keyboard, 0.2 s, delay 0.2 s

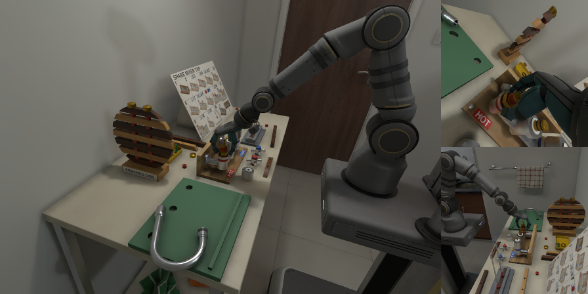R 36 400 688, 1 100 1, -96 1 26, 35, tips 13 16 104, 20 63 106, 5 63 105. Base. Camera 493, 3 49 87, 100 -6 0

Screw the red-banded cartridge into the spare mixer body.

> q16
